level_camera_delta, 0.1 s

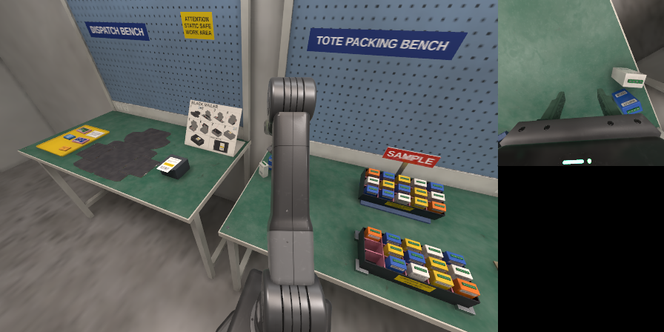R 164 602 716, 1 100 0, -64 1 77, 62. Base. Camera 727, 0 64 77, 100 0 0

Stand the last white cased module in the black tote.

R456504547501508500500 B500500500
